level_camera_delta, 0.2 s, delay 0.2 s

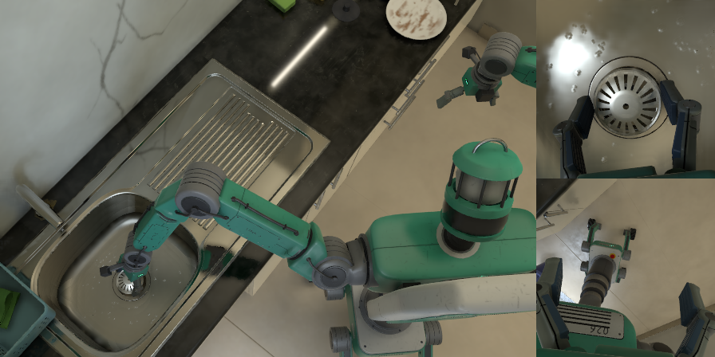R 553 1234 713, 0 100 0, 100 0 8, 116. L -348 1647 334, -30 93 -23, -59 0 80, 75. Base. Camera 2353, 4 93 37, 100 -4 0

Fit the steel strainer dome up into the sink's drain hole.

R500500500500500500500 L499515500500500501494 B500500500
